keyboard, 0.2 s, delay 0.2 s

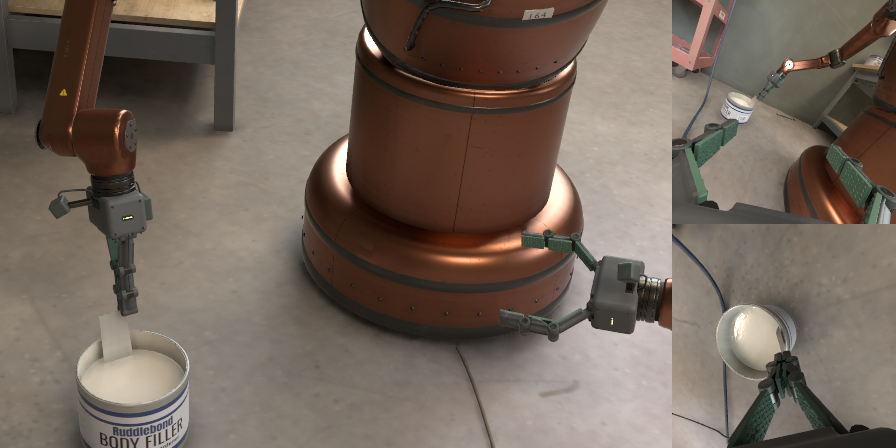R -242 1084 1355, 11 97 -23, -50 26 83, 0. L 325 952 1300, -94 12 33, 29 -29 91, 138. Camera 1271, 4 56 83, 100 -7 0

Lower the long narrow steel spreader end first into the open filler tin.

-
